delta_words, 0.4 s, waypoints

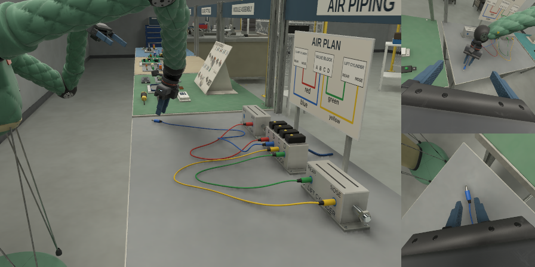R -166 381 1408, -31 94 14, 41 0 91, 28. L -352 115 1519, 79 53 -29, -26 -13 -96, 110. Camera 434, 0 32 95, 100 0 0

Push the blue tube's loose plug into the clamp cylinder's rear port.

R left 13 down 37 away 5 tipleft 1 L away 1
